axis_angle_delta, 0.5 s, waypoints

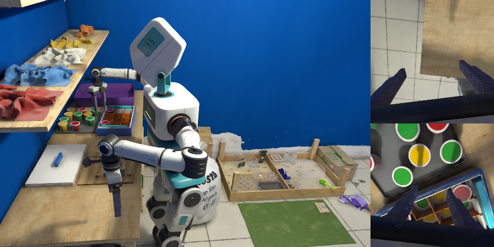R 323 -647 109, 0 0 -100, -77 -64 0, 69. L 380 350 162, 0 0 -100, 0 -100 0, 128. Base. Camera 462 1201 956, -35 -81 -47, -93 37 5

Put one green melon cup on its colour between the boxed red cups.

right position: 7.2 4.4 -2.2; rotation: -0.01 0.04 1.00 5.2; gripper: 6.9
left position: 0.0 0.0 0.0
base: 0.0 0.0 0.0
